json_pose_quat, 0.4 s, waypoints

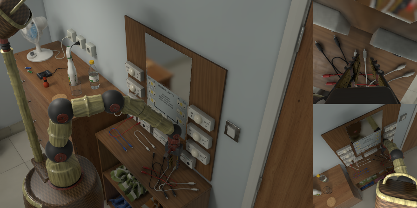R 604 -183 49, 6 3 -100, 39 -92 -1, 30. Base. Camera -300 -1181 1513, 49 63 -60, 79 -62 0
{"arm": {"position": [0.604, -0.183, 0.049], "rotation": [0.009, -0.979, -0.200, -0.031], "gripper": 0.030}, "base": [0.000, 0.000, 0.000]}

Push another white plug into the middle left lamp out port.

{"arm": {"position": [0.604, -0.184, 0.023], "rotation": [0.009, -0.978, -0.204, -0.030], "gripper": 0.021}}
